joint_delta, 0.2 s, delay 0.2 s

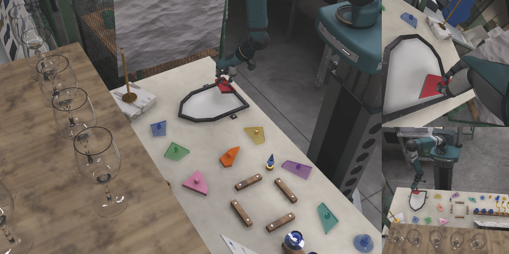R joints 36 64 126 -47 0, 404 -228 67, 1 0 -100, 81 -59 1, 5, tips 16 32 124, 16 60 126, 6 45 63. Torso joints 892. Camera 989 911 1151, -24 -64 -73, -93 37 -1

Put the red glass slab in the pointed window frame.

R497505500496504495t501511497i502490497m500500500
